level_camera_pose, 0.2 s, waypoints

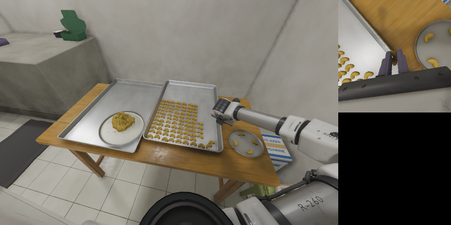R 307 532 480, 39 82 43, 75 -1 -66, 14. Base. Camera 616, 0 70 72, 100 0 0
R577633370539582543575499434014 B500500500

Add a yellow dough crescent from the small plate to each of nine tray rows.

R572633374520582554594500465012
